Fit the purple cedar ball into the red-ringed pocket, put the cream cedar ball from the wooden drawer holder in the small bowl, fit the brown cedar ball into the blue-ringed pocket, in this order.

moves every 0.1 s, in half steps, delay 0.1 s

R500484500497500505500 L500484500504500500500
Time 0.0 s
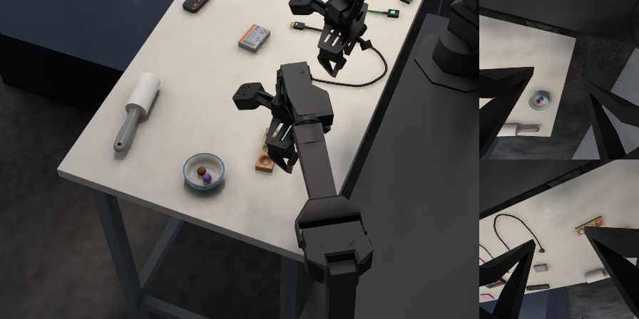C553 R540796532502600501461502408066 L516800477500600498460498408066

L489490508506504501500
L473500518506508501491
L447520532508516502500
L420540546508522502492
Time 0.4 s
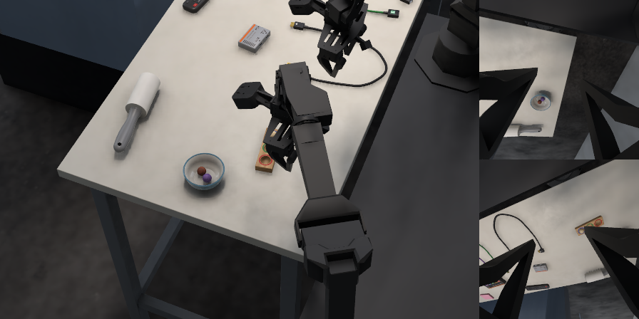C553 R540796532501600501461502408066 L515801478500600498457499410057

L403552554507526503500
L396558555507528503491
L396560555505530503500
L400562556505532503491
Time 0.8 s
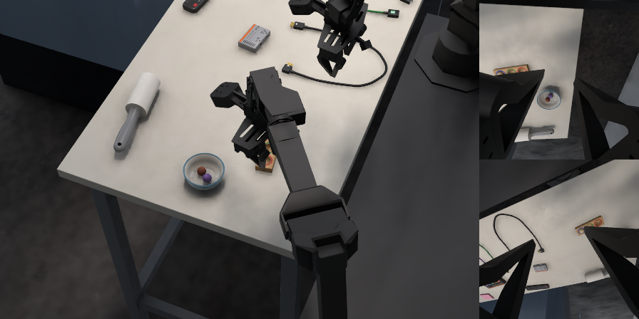C553 R540796532501600501461502408066 L501812485500600499443499418040

L400562556505532503500
R502484501496500503500 L401560559507532503500
L402558557507530503500
L403560555507530503500
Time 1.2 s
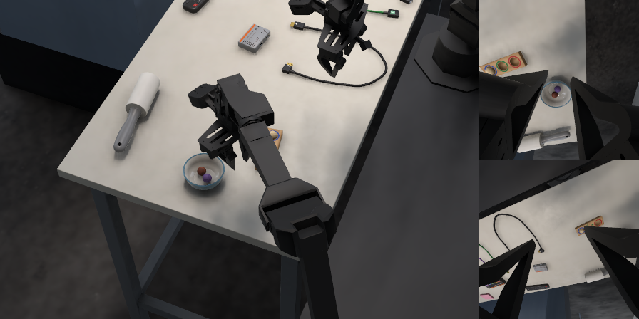C553 R540796532502600501461502408066 L486824493500600500428499431031

L409558552507528503500
L417554549507526503500
L432540541505522503500
L449528533505516503500
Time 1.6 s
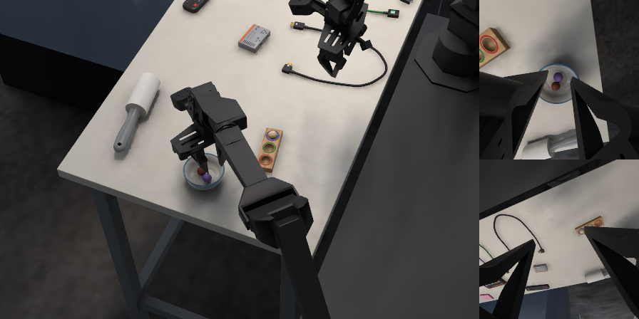C553 R540796532502600501461502408066 L473837500499600500418500443031

L467510522505510503500
hold
L489484510
hold
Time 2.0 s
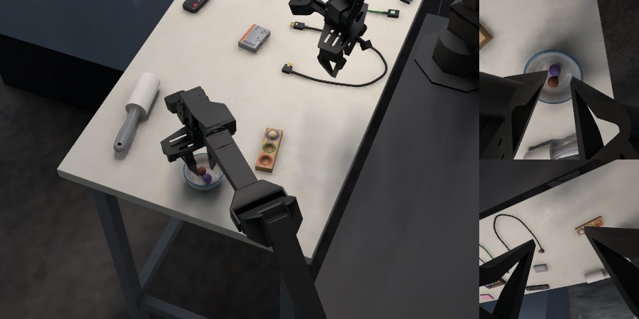C553 R540796532502600501461502408066 L469842502500600500415500448031

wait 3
L500482513511496505500
L508488520515492505500
L512512517512492503500
L513522515505496503500
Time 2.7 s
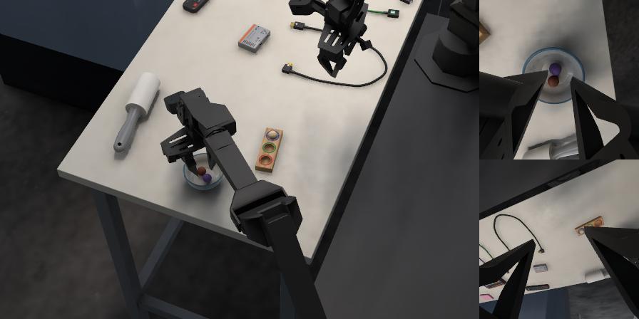C553 R540796532502600501461502408066 L469844503499600502416500447031

L510516511
L506512510504500502500
L506508505
L504498506
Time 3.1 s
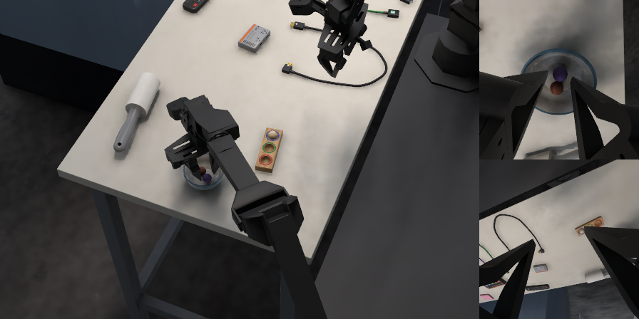C553 R540796532502600501461502408066 L470850504498600503416500445031

hold
L504488506504500502469
L504488506
hold
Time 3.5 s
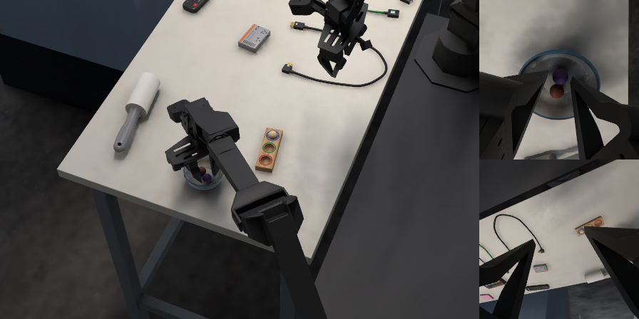C553 R540796532502600501461502408066 L470851504498600503417500445022

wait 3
L502450510507500503500
L502418514511500505500
L509392518511504505500
L520376523513508506500
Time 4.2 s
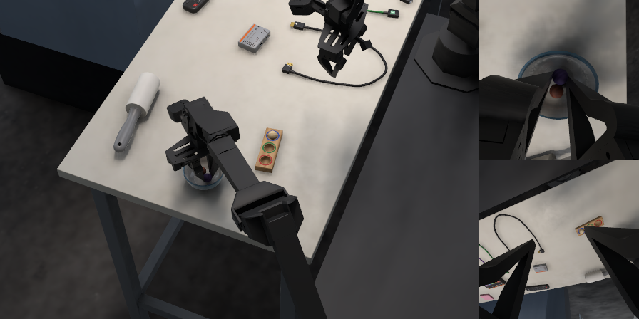C553 R540796532502600501461502408066 L470849504499600502417500445018

L545382531513510504500
L573400537513510504500
L593422542513512504500
L606442546513512504500
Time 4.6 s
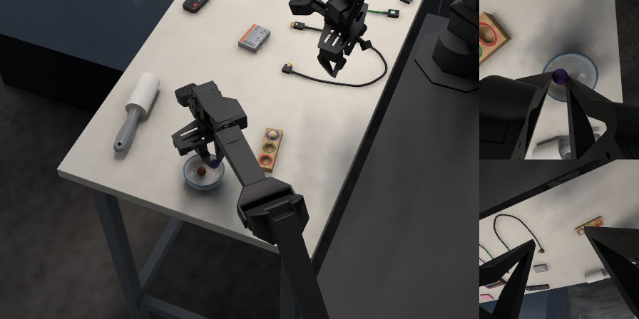C553 R540796532502600501461502408066 L476840507498600503415500448018

L610472548510512503500
L607504545506512501500
L595516539504510500500
L581526534503510499500
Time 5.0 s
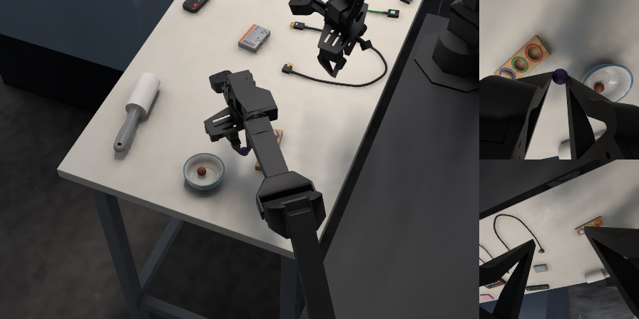C553 R540796532502600501461502408066 L493839514498600506411501453018

L560526522
L540522513503504499500
L523510507502502501500
hold
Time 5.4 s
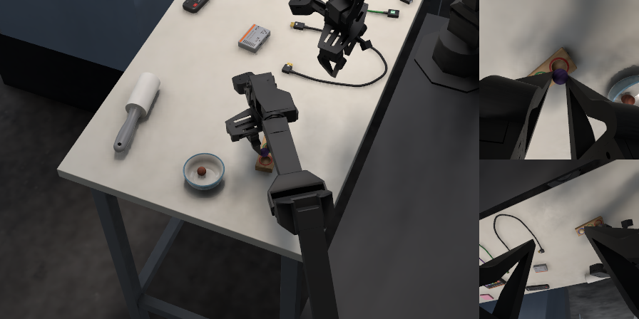C553 R540796532502600501461502408066 L502845517499600505410501457018

hold
hold
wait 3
L505494504
L504502502
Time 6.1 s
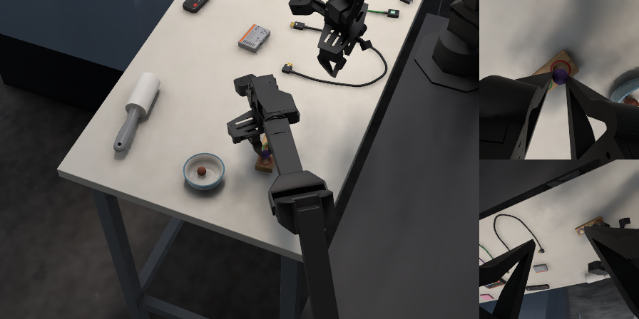C553 R540796532502600501461502408066 L502847517499600505410501457018

L504508502
L505510503502500501513
L505502504
hold
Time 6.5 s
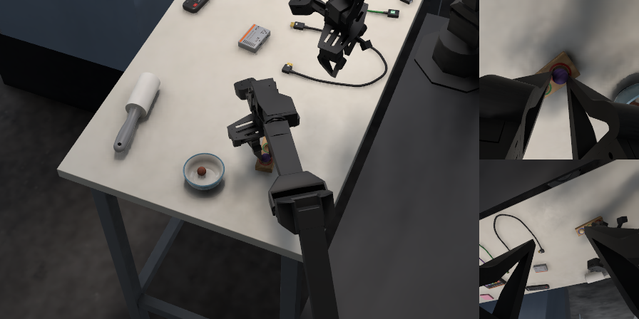C553 R540796532502600501461502408066 L502849516499600504410501457031

hold
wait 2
L505454509508502502500
L505424518514504502500
L513420542522514504500
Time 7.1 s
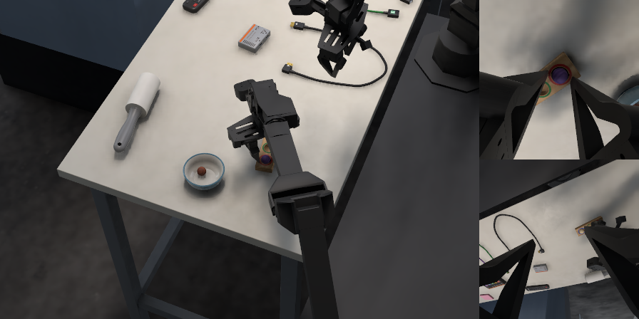C553 R540796532502600501461502408066 L502850516499600504410500457031

L524422571533528505500
L532434595540536508500
L536456601542538509500
L530478585535532510500
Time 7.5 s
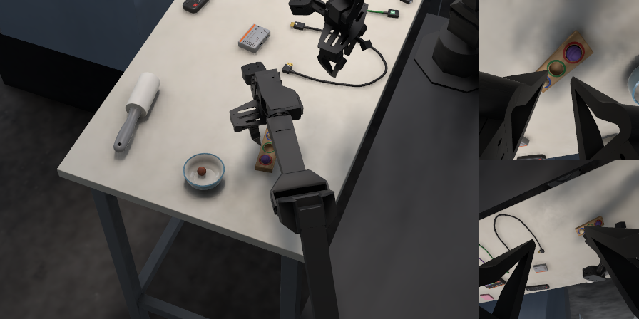C553 R540796532502600501461502408066 L504843525497599517405502470031

L521484563529524509500
L510484540519514507500
L504480524513508504500
hold
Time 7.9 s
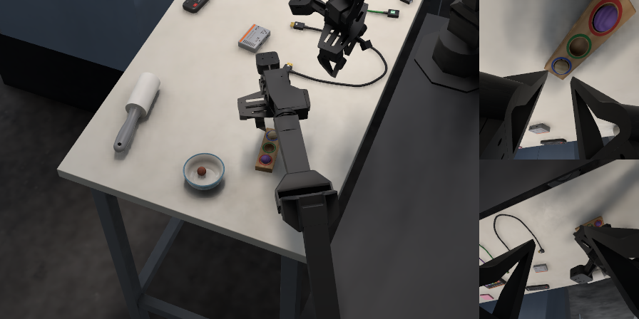C553 R540796532502600501461502408066 L507844533496596529402501482031

hold
hold
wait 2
L503490504504500502500
L503502499502498501500
